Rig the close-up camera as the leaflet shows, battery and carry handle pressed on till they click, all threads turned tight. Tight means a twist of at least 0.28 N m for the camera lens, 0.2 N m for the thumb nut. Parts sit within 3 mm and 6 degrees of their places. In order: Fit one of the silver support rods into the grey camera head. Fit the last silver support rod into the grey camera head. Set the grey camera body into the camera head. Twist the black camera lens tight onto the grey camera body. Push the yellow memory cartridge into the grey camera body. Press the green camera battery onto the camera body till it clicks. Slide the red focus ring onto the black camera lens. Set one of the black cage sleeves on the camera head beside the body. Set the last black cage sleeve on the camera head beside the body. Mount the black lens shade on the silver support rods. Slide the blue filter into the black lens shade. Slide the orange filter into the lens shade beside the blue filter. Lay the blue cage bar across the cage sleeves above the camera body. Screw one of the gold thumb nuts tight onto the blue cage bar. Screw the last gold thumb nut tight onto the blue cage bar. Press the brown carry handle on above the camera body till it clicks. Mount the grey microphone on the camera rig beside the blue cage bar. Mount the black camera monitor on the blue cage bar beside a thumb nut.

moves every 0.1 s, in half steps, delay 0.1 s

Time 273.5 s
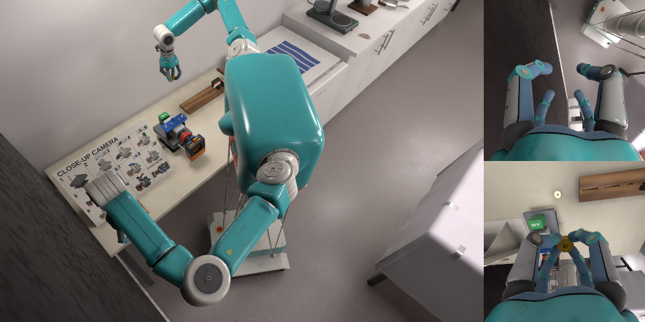C556 R427739533500600501599500487018t500486622i517500622m500518622r485500623e482658563 L425700334500600500517500599053t500533623i533500623m500467623r467500623e481665288

B494486444
R497498500 L499498499 B498484463
R496498499
L500498497
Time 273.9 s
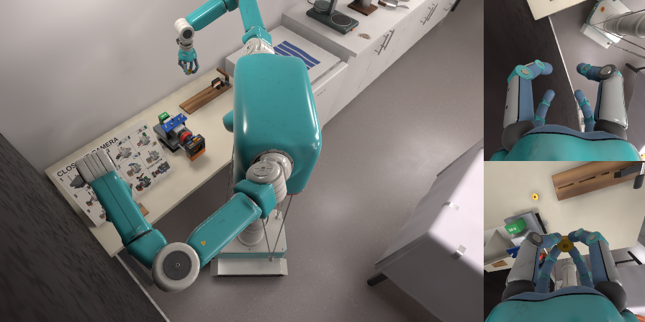C556 R444739544500600501597500474018t500486622i517500622m500518622r485500623e506658567 L417700347500600500529500596053t500533623i533500623m500467623r467500623e465665294

R498496496
hold
hold
hold
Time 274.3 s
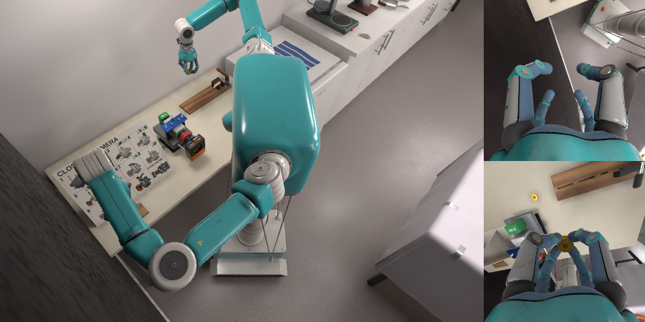C556 R444739543500600501597500474018t500486622i517500622m500518622r485500623e507658567 L416700346500600500530500596053t500533623i533500623m500467623r467500623e463665295

hold
R500498500 L501498499
hold
hold
